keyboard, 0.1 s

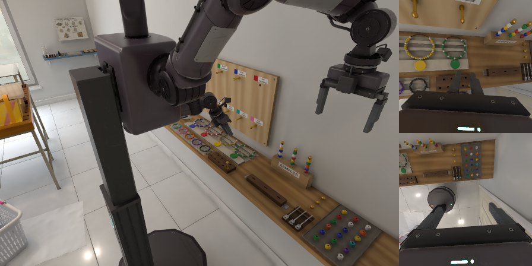R 354 271 516, 0 100 0, 57 0 -82, 110. L 138 605 1010, 48 87 5, 43 -19 -88, 21. Base. Camera 793, -1 51 86, 100 2 0

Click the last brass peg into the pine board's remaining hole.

L> a2 f17 s14 k1 q1 j5
